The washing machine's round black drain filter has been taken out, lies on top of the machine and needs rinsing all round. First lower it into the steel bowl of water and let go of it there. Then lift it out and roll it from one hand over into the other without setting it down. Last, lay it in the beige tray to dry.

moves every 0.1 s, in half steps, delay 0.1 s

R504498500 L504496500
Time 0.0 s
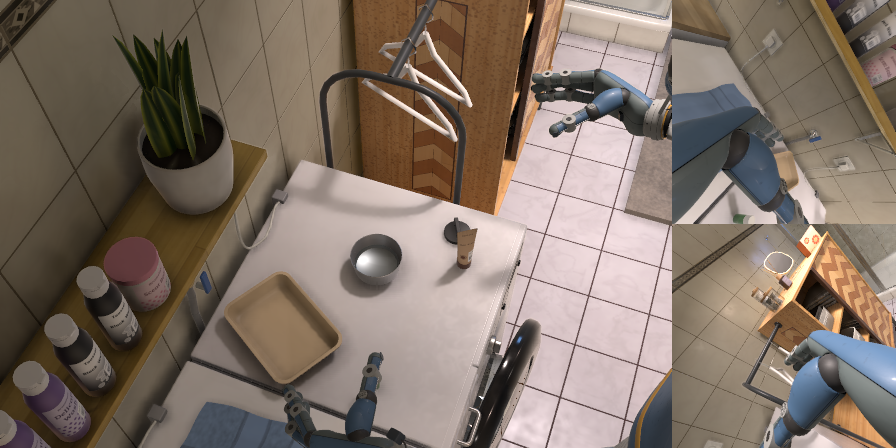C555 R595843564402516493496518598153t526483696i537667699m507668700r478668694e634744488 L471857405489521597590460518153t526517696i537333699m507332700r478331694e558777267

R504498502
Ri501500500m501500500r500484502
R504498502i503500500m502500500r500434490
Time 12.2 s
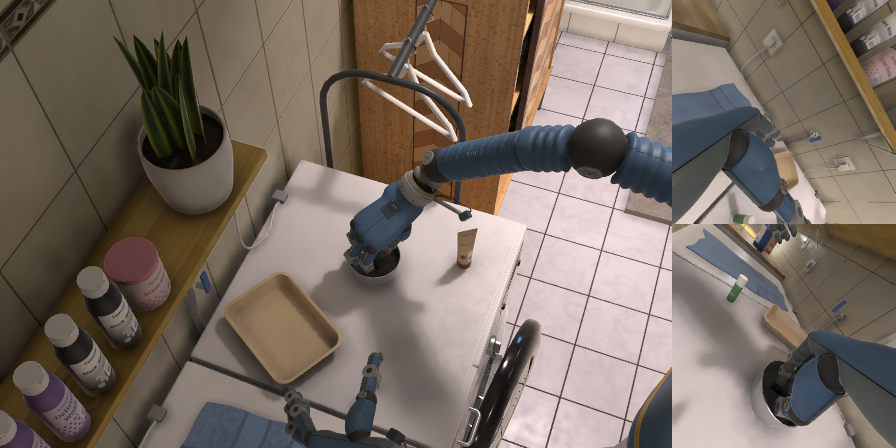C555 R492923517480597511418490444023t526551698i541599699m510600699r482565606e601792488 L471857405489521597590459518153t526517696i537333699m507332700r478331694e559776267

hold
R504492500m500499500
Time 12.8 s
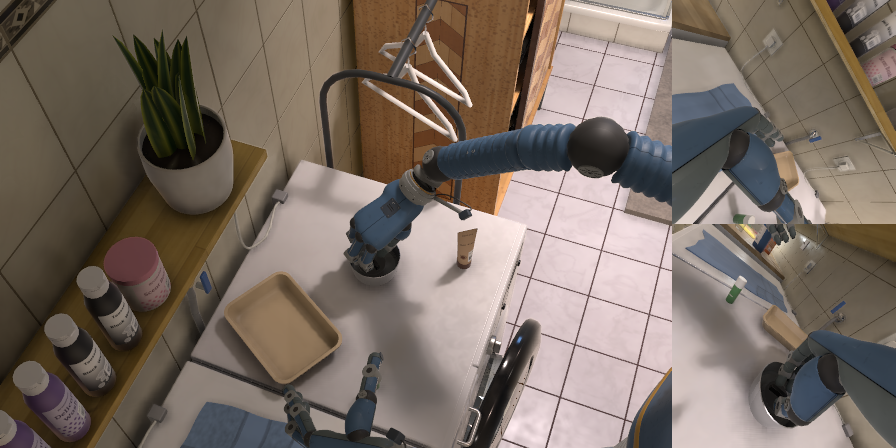C555 R492921517480597512418490444022t526551698i541599699m511599699r482564607e601790487 L471857405489521597590459518153t526517696i537333699m507332700r478331694e559776267

R504450500
R504464500
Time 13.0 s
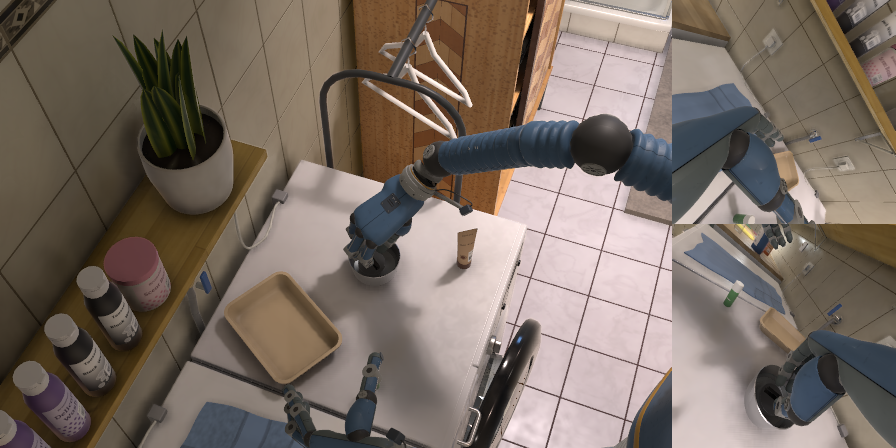C555 R492916517480597512418489444022t526551698i541599699m511599699r482564607e602787486 L471857405489521597590459518153t526517696i537333699m507332700r478331694e559776267

hold
hold
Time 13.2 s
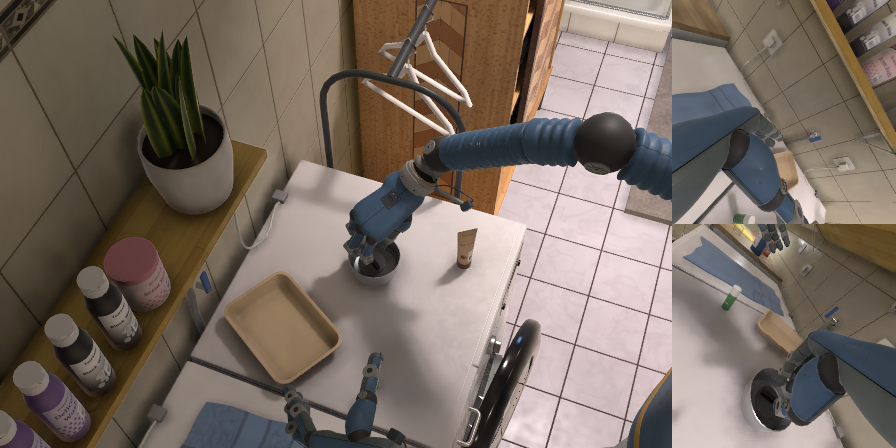C555 R492913517480597512418490444022t526551698i541599699m511599699r482564607e603785485 L471857405489521597590459518153t526517696i537333699m507332700r478331694e559776267

hold
hold
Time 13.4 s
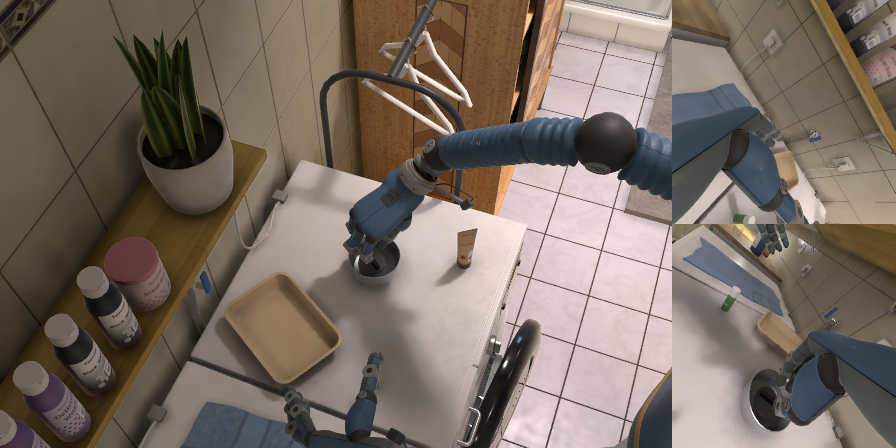C555 R492912517480597512418490444022t526551698i541599699m511599699r482564607e603785485 L471857405489521597590459518153t526517696i537333699m507332700r478331694e559776267

Li501500500r500502500
Li502500500m501500500r500531500
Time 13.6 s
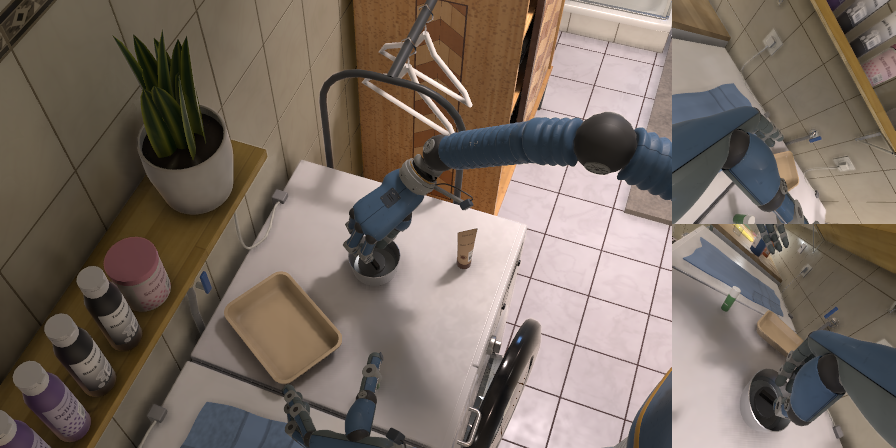C555 R492912517480597511418490444022t526551698i541599699m511599699r482564607e603785485 L471857405489521597590459518153t526517696i537333699m507332700r478331694e559776267

Li504500500m503500500r501581479
Lm504500500r503598432
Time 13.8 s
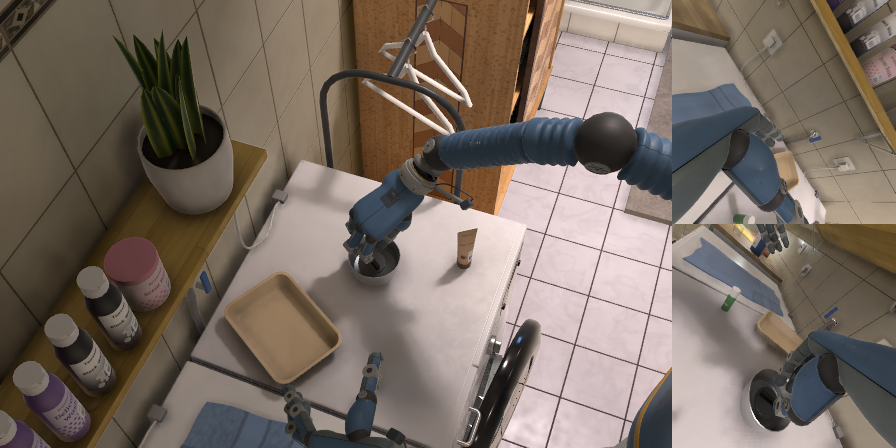C555 R492912517480597511418490444022t526551698i541599699m511599699r482564607e603785485 L471857405489521597590459518153t526517696i538333699m508332700r478350694e559776267

Lr503567417
R504496502 Lr503523437
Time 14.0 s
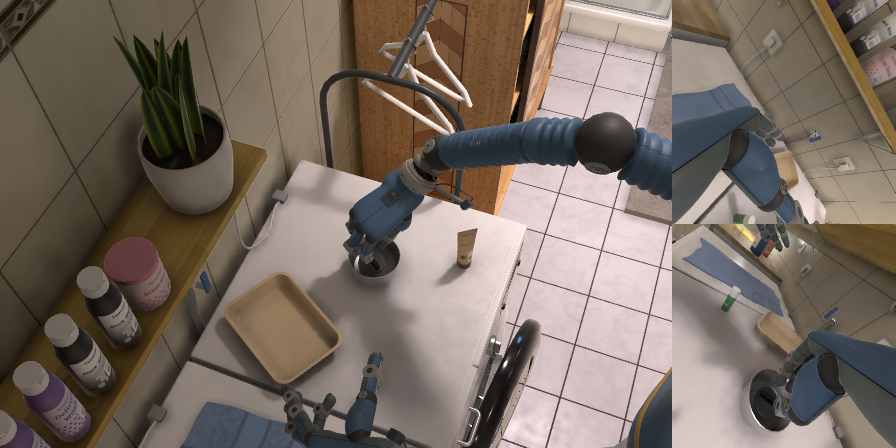C555 R492912517480597511418490444022t526551698i541599699m511599699r482564607e603785485 L471857405489521597590459518153t526517696i541333699m510332700r479412671e559776267

Lr501502480
Lr501500493
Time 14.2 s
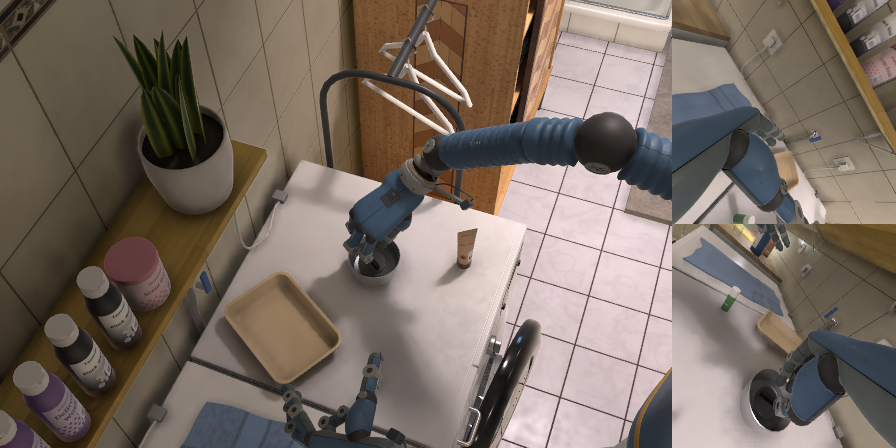C555 R492912517480597511418490444022t526551698i541599699m511599699r482564607e603785485 L471857405489521597590459518153t526518696i541333699m511332700r481435614e559776267

R502498500500498500500
R500508500
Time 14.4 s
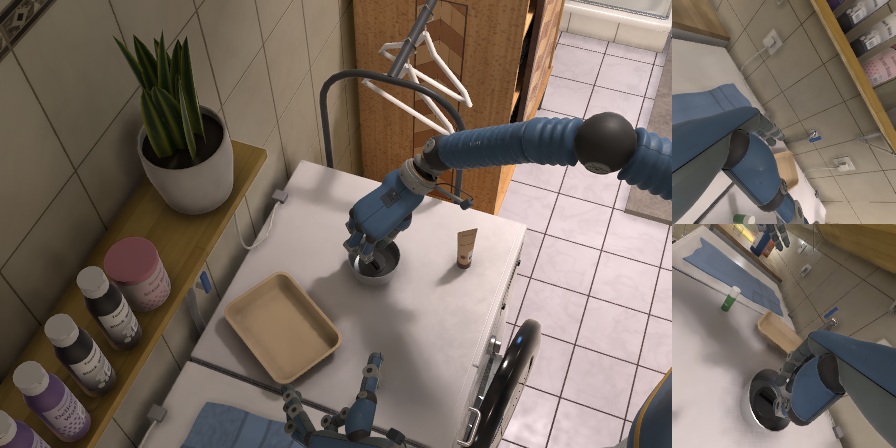C555 R492912517480597511418490444022t526551698i541599699m511599699r482564607e603785485 L471857405489521597590459518153t526518696i541333699m511332700r482436611e559776267

R496522498500496500500
R494536497500496500500
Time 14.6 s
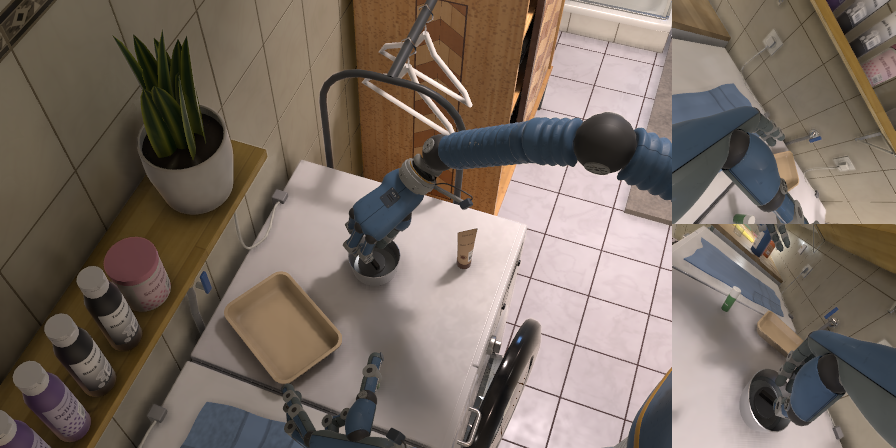C555 R492912517480597511418490443022t526551698i541599699m511599699r482564607e602786485 L471857405489521597590459518153t526518696i541333699m511332700r482435607e559776267

R494544497500496500500
R496540498e488554519
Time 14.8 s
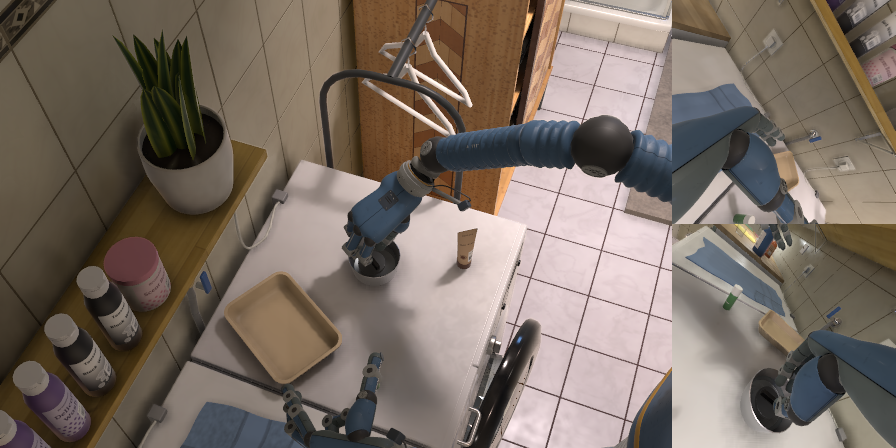C555 R491915517480597511419490442022t526551698i541599699m511599699r482564607e601789486 L471857405489521597590459518153t526518696i541333699m511332700r482435607e559776267

R498528500t500503500i500497500m500496500
R500516500t500502500i500499500m500499500r500500499
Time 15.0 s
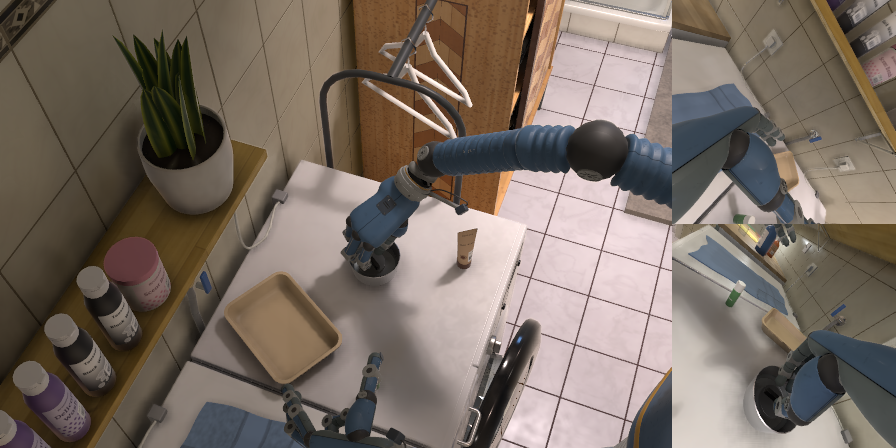C555 R490920516481598511420491441022t526551698i541599699m511599699r482564607e600792487 L471857405489521597590459518153t526518696i541333699m511332700r482435607e559776267

R504514500500500502500t501506498i500498499m500498499r500501496
R504518500t501509498i500496499m500497499r500500495
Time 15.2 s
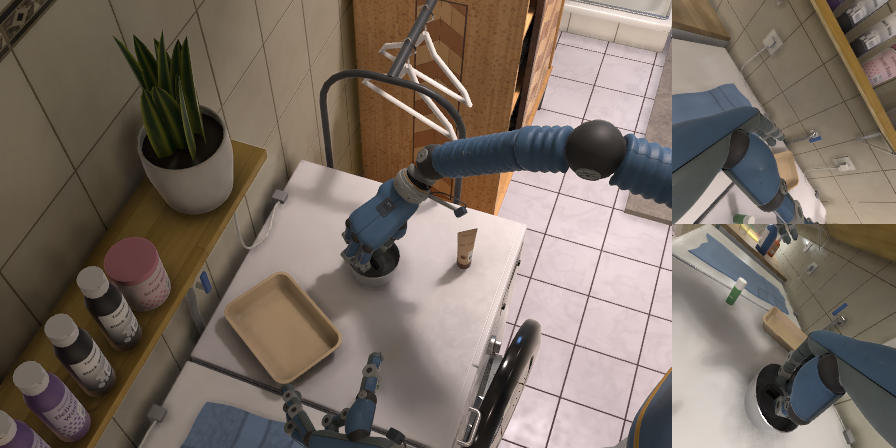C555 R490921516480597511420490441018t526553698i541597700m511596699r482564606e600793488 L471857405489521597590460518153t526518696i541333699m511332700r482435607e559776267

R504518502t501511497i499495499m499496499r500500495
Rr500500495
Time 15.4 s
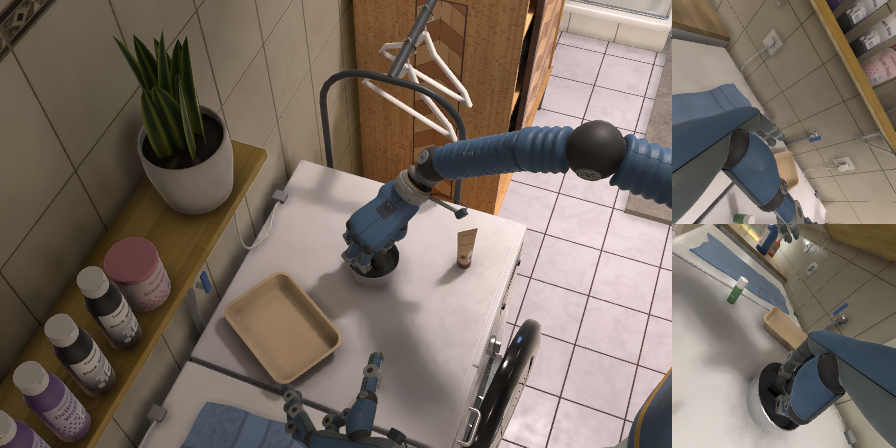C555 R490923516480597511420490441010t527558696i541595699m511594698r482565602e600795489 L472857405489521597590459518153t526518696i541333699m511332700r482435607e559776267

R504502502t500506498i499497499m500498499r500500495
Ri500497499r500501495
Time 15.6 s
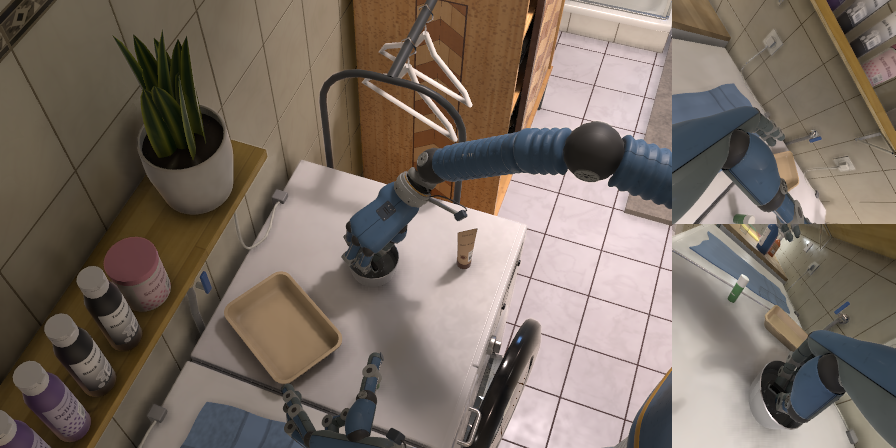C555 R490924516480597511420490441007t527560696i541594699m511593698r482565600e600795489 L471857405489521597590459518153t526518696i541333699m511332700r482435607e559776267

Rr500501496
Rr500501496
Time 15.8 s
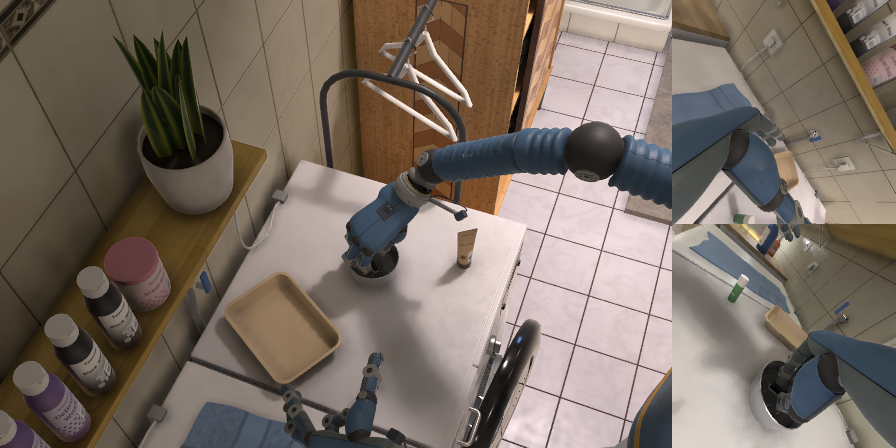C555 R490924516480597511420490441007t527561696i541594698m511593698r482565597e600795489 L471857405489521597590459518153t526518696i541333699m511332700r482435607e559776267

Rr500501496
hold
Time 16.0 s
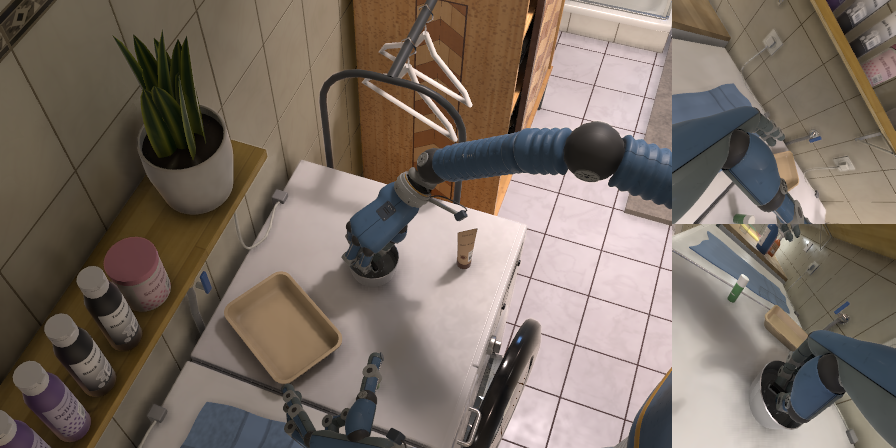C555 R490924516480597511420490441006t527561696i541594698m511593698r482566595e600795489 L471857405489521597590459518153t526518696i541333699m511332700r482435607e559776267

Rr500502497
R504492502 Lt500492502i501512501m500508500
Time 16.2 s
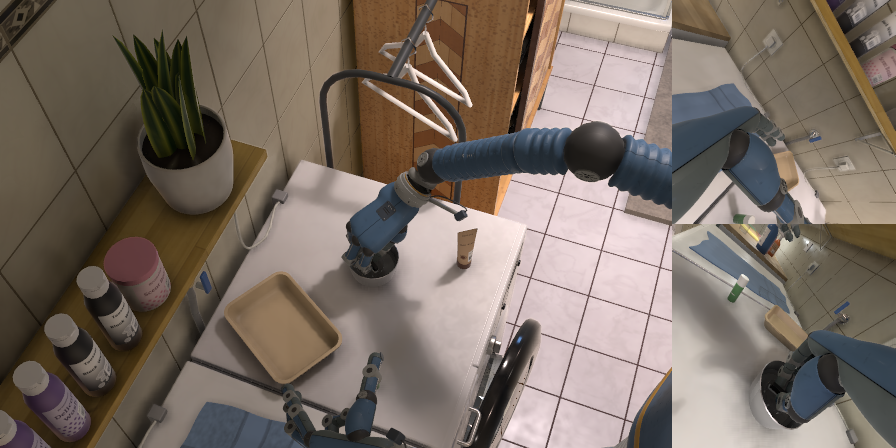C555 R490924516480597511420490441006t527561696i541594698m511593698r482566592e600795489 L471857405489521597590459518153t526518696i541333699m511332700r482435607e559776267

R504480502 L504498502502502502500t500488502i501516501m500512500
R504456502 L506500503504504502500t500490501m500512500
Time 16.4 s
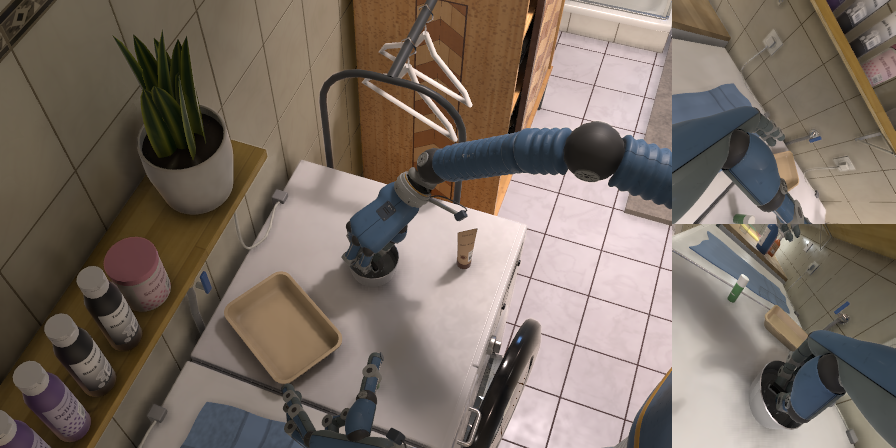C555 R490924516480597511420490441007t527561696i541594698m511593698r482568591e600795489 L471857405489521597590459518153t526516697i541336699m511334700r482435607e559776267

R504430500r499501500 L508502503506504503500t500488500i500511500m500512500
R505406489494498503500 L511502505506506503500t500490500i500512500m500512500
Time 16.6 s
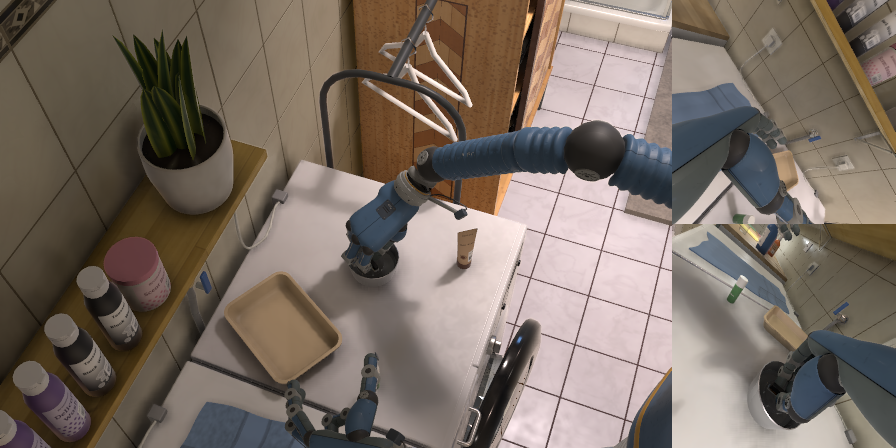C555 R490922517480597511420490441007t527561696i541594698m511593698r482568590e600793488 L471858405490520598590460517135t527507698i542348700m511343700r482435607e558778266

R506390475487494507500 L511506507509508505500t500489500i500512500m500512500
R506390457477490512500t501505499 L511508511511510505500t500489500i500512500m500512500
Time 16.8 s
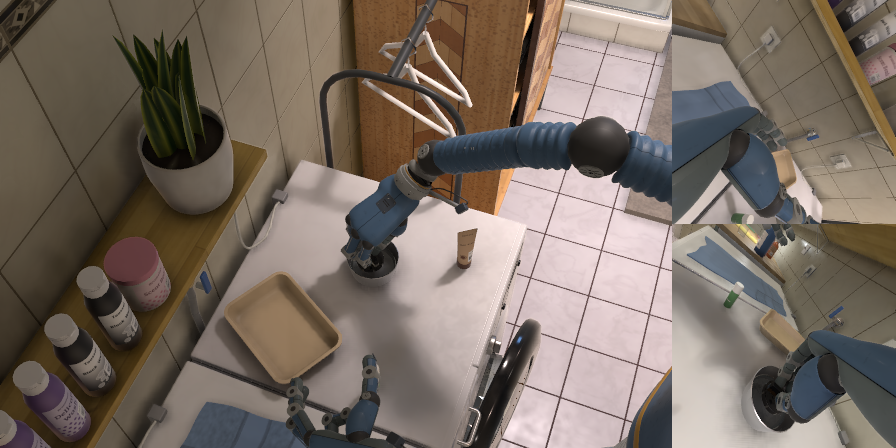C555 R490915516479597510420489441006t527561695i541594698m511593698r481569590e602789487 L472858406492518598591460515121t527500698i542355700m511351700r482435607e558782264

R505404443469488517500 L511512511512510505500t500489500i500505500m500512500
R506424435463486517500 L511512511514512505500t500490500i500505500m500510500
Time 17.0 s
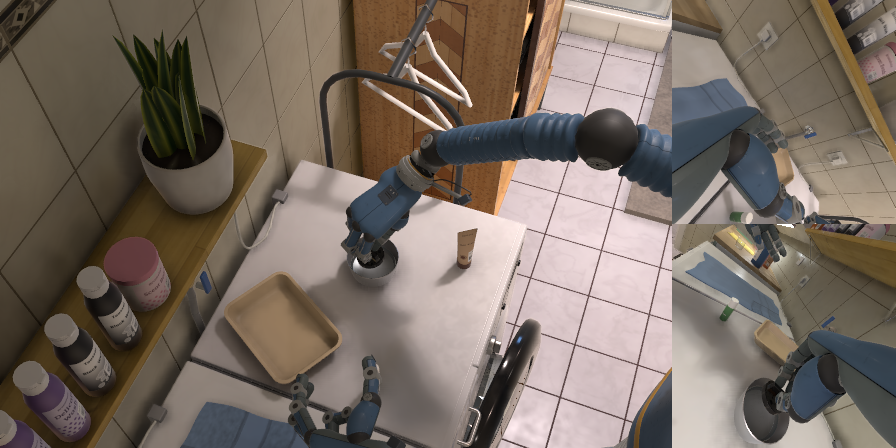C555 R490905512475597505422483440006t527562695i541594698m511593698r481569590e604783487 L473859407494515599592461511108t527494698i542362700m511358700r482435607e557788261

R504438431462486520500m500497500 L511512511515512507500t500492500i500503500m500505500
R504448433461486518500t501505499i499497500e511526559 L511512509515512507500t500497500m500503500
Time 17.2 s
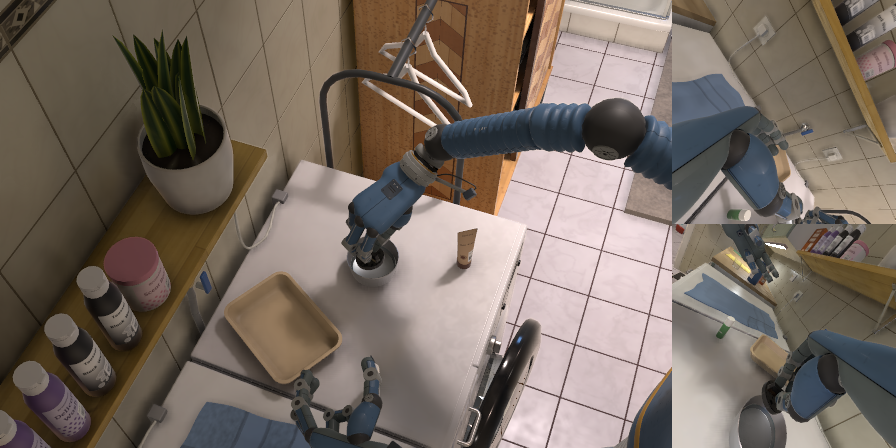C555 R490898506470595495425473439005t527562696i541594698m511593698r481569590e607780490 L474860408498511599593463506096t527487698i542365700m511365700r482435607e555797258

R504456437463486517500 L511510509515510507500t500497500e489602487
R505462445465488515500i499495499 L511510507514510505500t500499500i500502500m500502500r500500499e493590489
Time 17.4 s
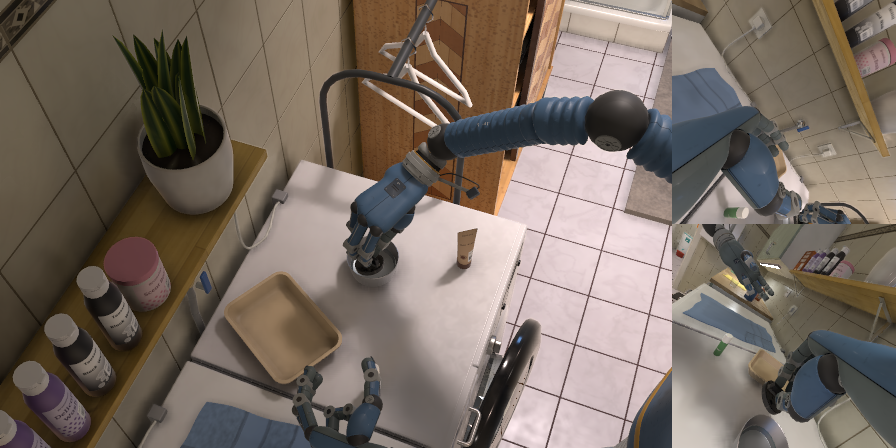C555 R490893500466592484429463440005t527562696i541594699m511592698r481569590e608779494 L475861409502507600593464501090t527484698i542367700m511367700r482435607e555806256

R505466449467488515500t501506499m499497499 L511508507512508505500i500501500m500501500
R503468449469488515500t501507498 L509508507512508505500t500498500i500502500m500502500
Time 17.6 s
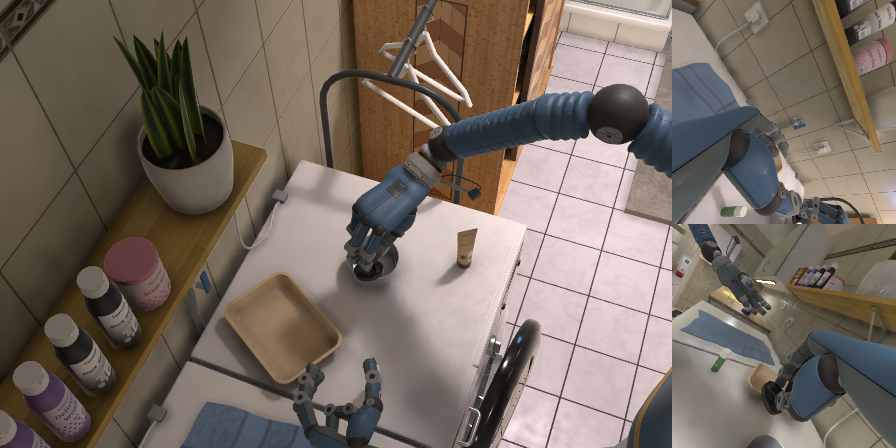C555 R490890494462589474433454441005t527562696i541593699m511592698r481569590e610780498 L475862410505503600594466496089t527483698i542368700m511368700r482435607e555814254

R503468449471488515500i500495499m500496499 L511508507512508505500t500499500i500499500m500499500
R503466447469490517500t501507498m500497499 L507510507512508505500m500499500r500500501
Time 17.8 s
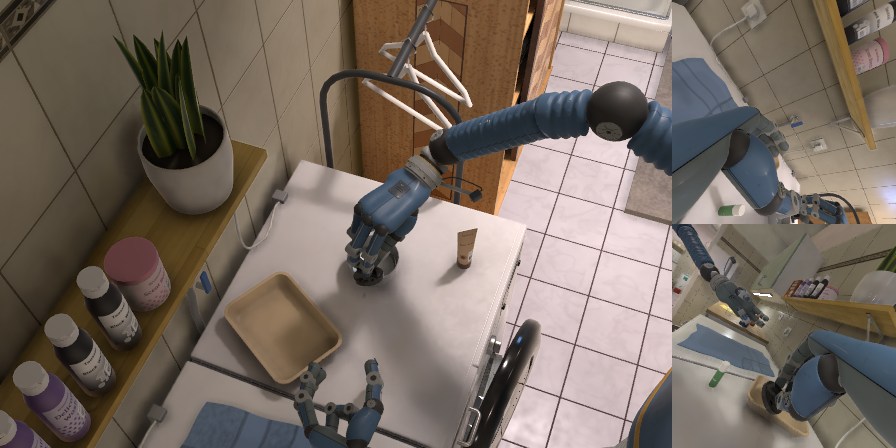C555 R490887489460584465437446443004t526562696i541593699m511591698r481569590e610782501 L476863411508500600594468492088t527483698i542369700m511369700r482435606e555820253

R503464444467488517500 L509512507512510505500i500499500m500499500
R502462436466488519500t501507498i499494498 L511514513512510505500e484552522
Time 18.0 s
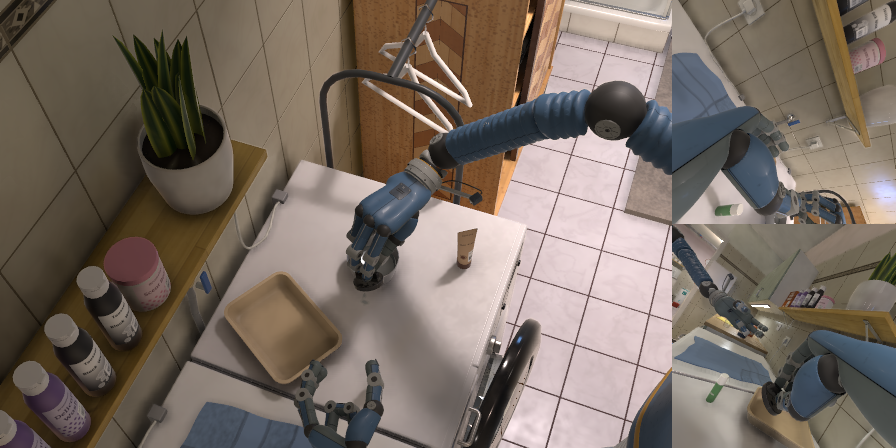C555 R489884484457579457442439446003t526562696i542593699m511591698r481569590e610784504 L476864411511496599595470489088t527482698i542368700m511368700r482435606e555826253

R502458432462486520500t501508498m500497499 L514516517515512507500e477538530
R503458427460486522500 L516514525515514507500e471528537
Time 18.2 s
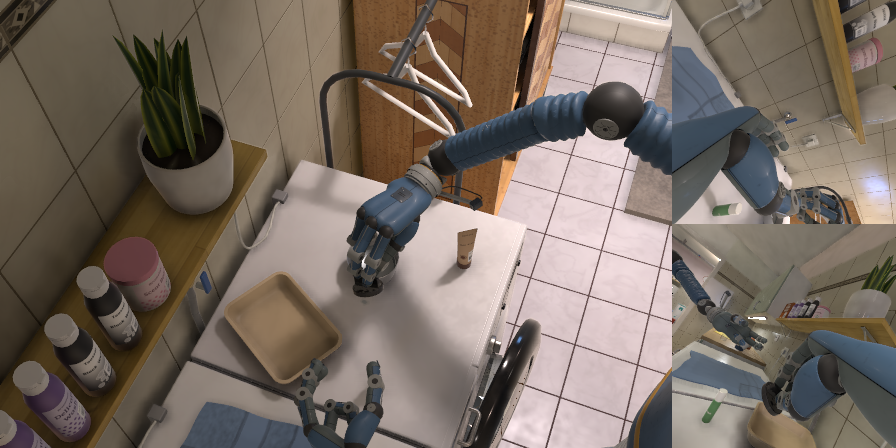C555 R489881478455572448447431450003t526562696i542593699m511591698r481569590e610787506 L477865412514493599595472485088t527482698i542368700m511368700r482435607e555830253

R501458426458484522500 L521512534515514507500e464520547
R501458424458484522500 L522506542512512505500
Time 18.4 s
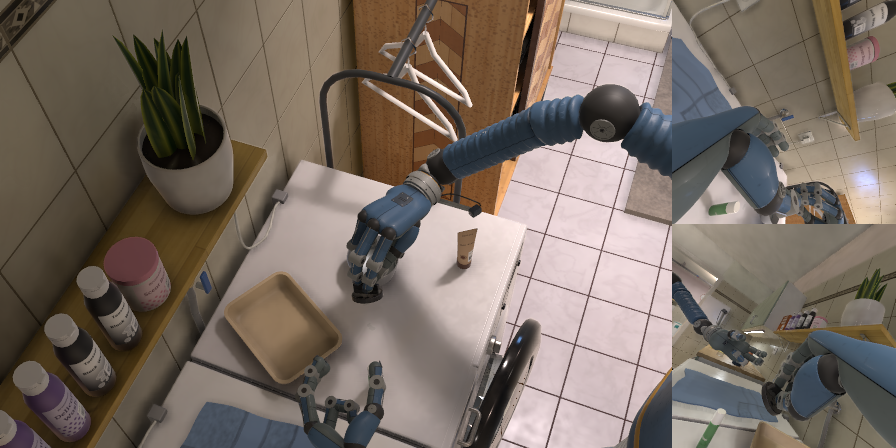C555 R489877471453563438453423457003t526562696i542592699m511591698r481569590e610791508 L478866414518489598595475479088t527482698i542368700m511368700r482435607e553833256

R501456422458484522500 L520502546510508503500
R501458424460486522500 L518498543506504501500
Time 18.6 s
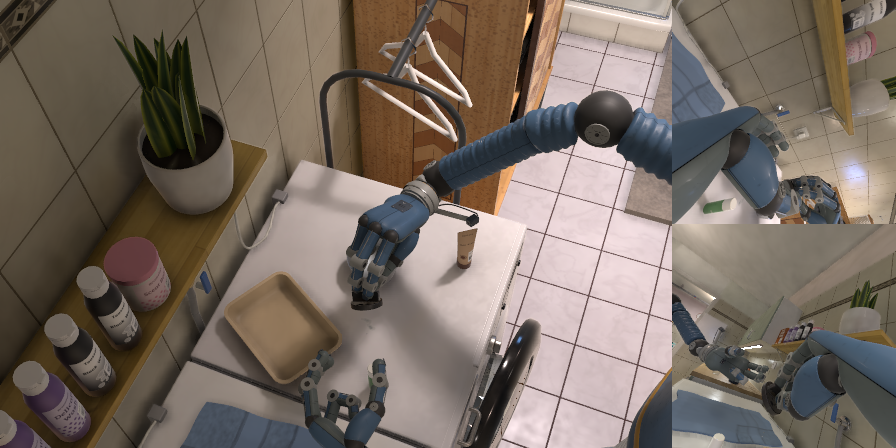C555 R489873464453552429460416464003t526562696i542592699m511591699r481569590e608797509 L480867417523485596594477474088t527482698i542368700m511368700r482435607e550834259

R501462426462486522500 L515494537
R502466434466488519500 L515492531500500502500
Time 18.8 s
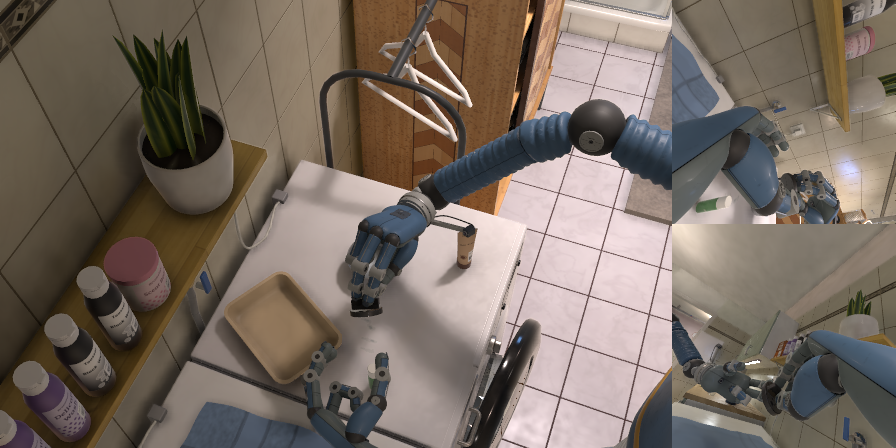C555 R489868457453541422467410473003t526562696i542592699m511591699r481569590e606803509 L481867421525482595594479472088t527482698i542368700m511368700r482435607e548835262

R501472448471490515500 L512492525
R503480462479494510500 L508494519
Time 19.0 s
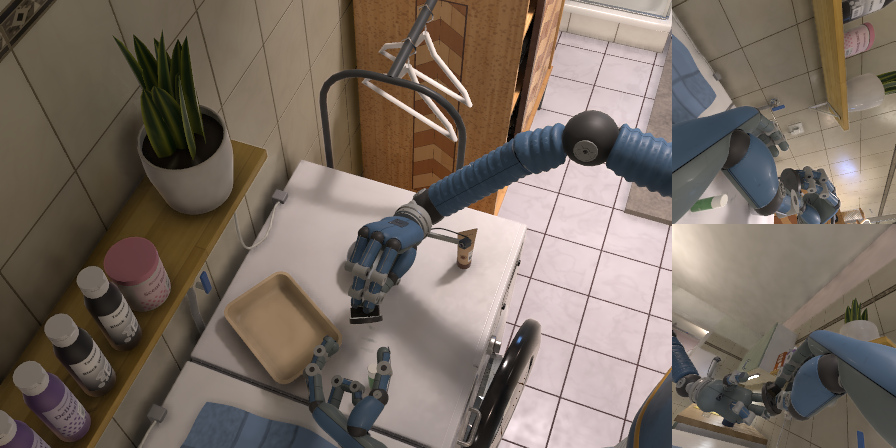C555 R488865451454530416473406481003t526562696i542592699m511591699r481569590e604809507 L482867424525482595594479472088t527482698i542368700m511368700r482435607e547836264

L507494511500500500500
hold
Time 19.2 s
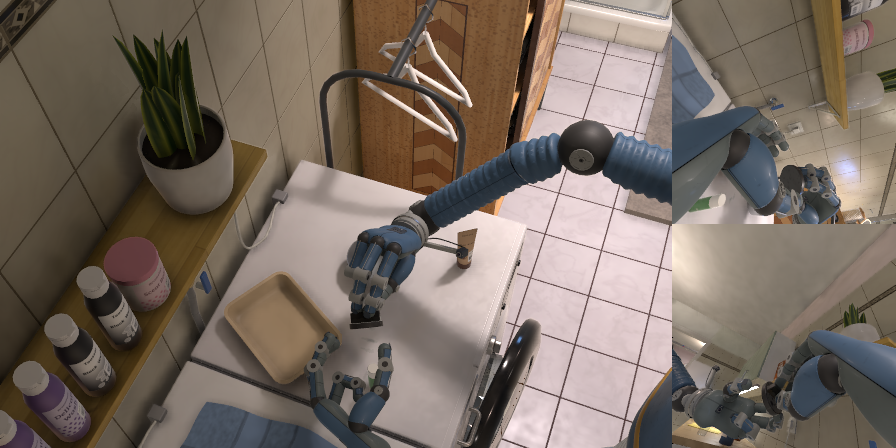C555 R488863447456522413477404487003t526562696i542592699m511591699r481569590e603814506 L482866425525482595594479472088t527482698i542368700m511368700r482435607e546836265

R504494500
L504494502
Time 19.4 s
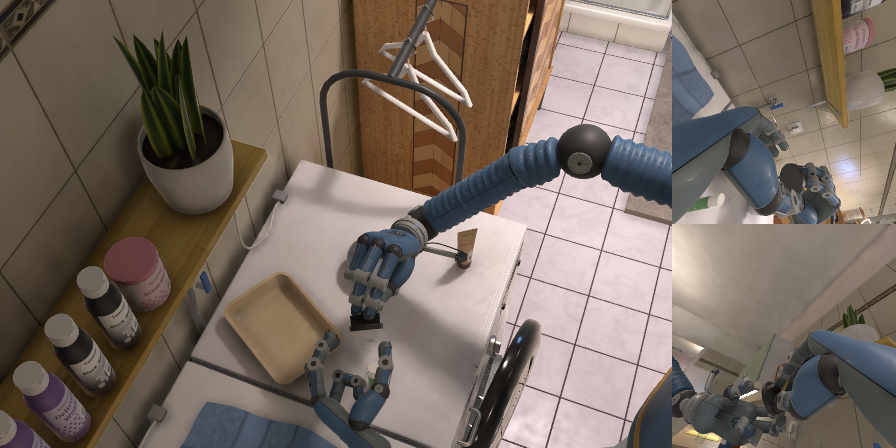C555 R488862446456520413477403489003t526562696i542592699m511591699r481569590e603815506 L483866426525482595594479471088t527482698i542368700m511368700r482435607e546836265

hold
hold
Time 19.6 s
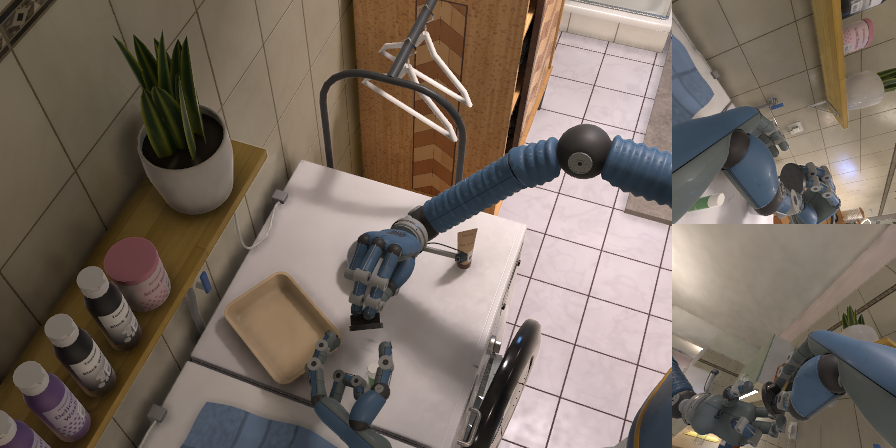C555 R488862446456520413477403489003t526562696i542592699m511591699r481569590e603815506 L483866426525482595594479472088t527482698i542368700m511368700r482435607e546836265

hold
hold
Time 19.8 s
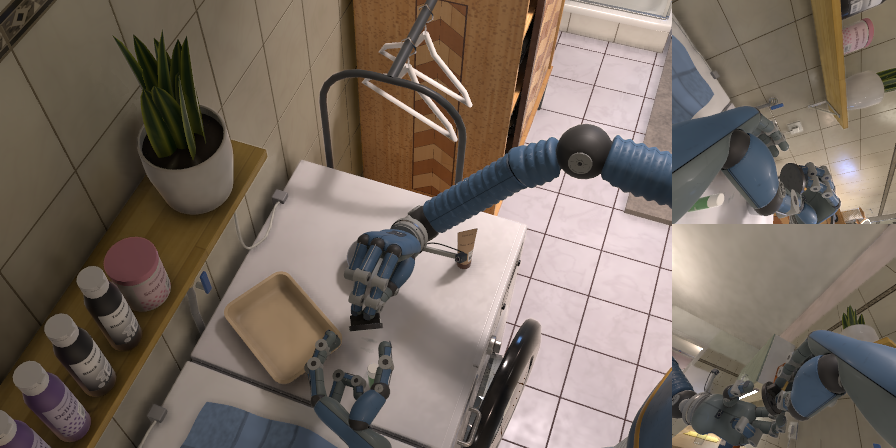C555 R488862446456520413477403489003t526562696i542592699m511591699r481569590e602815505 L483866426525482595594479472088t527482698i542368700m511368700r482435607e546836265

L508494503
hold
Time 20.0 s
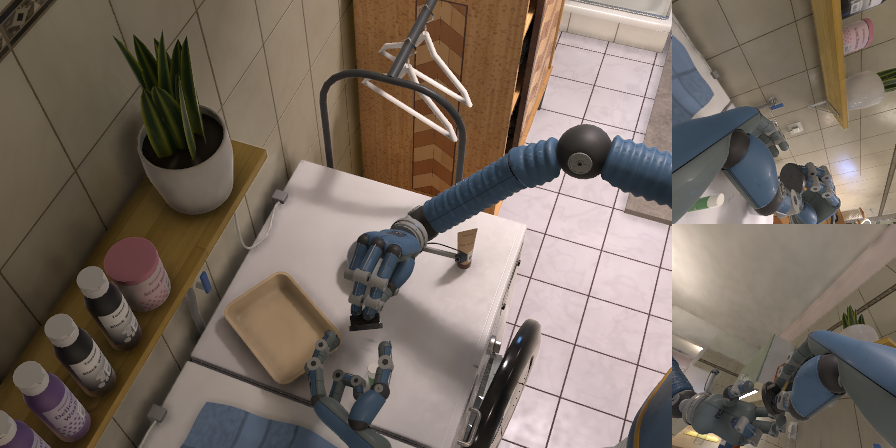C555 R488862446456520413477403489003t526562696i542592699m511591699r481569590e602815505 L483866426525482595594479472088t527482698i542368700m511368700r482435607e546836265

hold
hold
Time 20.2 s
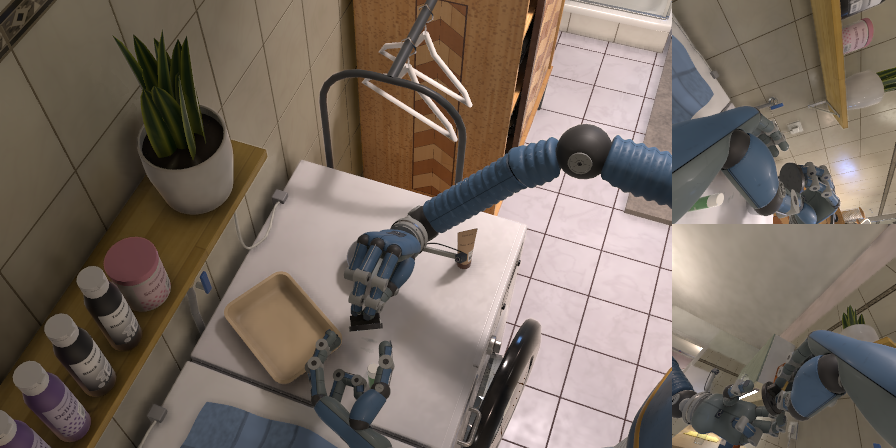C555 R488862446456520413477403489003t526562696i542592699m511591699r481569590e602815505 L483866426525482595594479472088t527482698i542368700m511368700r482435607e546836265

Rt502509497i499494498m500496498 L508498503504498498500t500499500i500502500m500502500
L511500507508494495500t500498500i500501500m500501500r500500499
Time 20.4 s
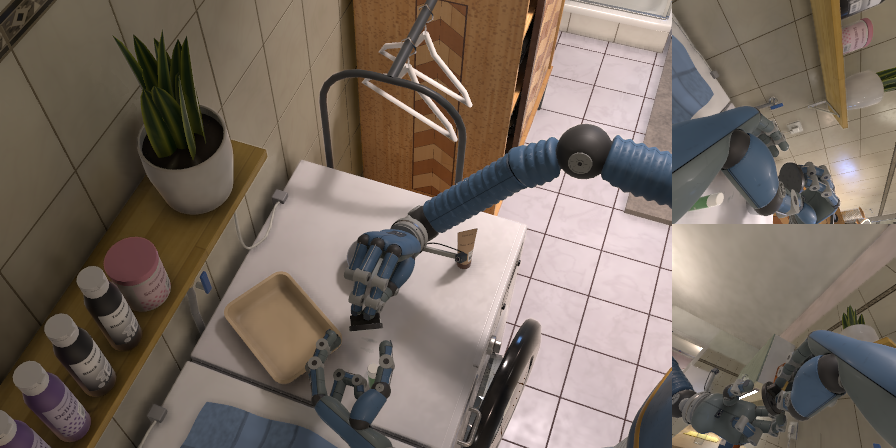C555 R488862446456520413477403489003t526562696i542592699m511591699r481569590e602815505 L483866426525482595594479472088t527482698i542368700m511368700r482435607e546836265

L517502512513490491500t500494500i500503500m500503500r500500497e493536517
L520504516519486488500t500498500i500501500m500501500r500500499e492548523
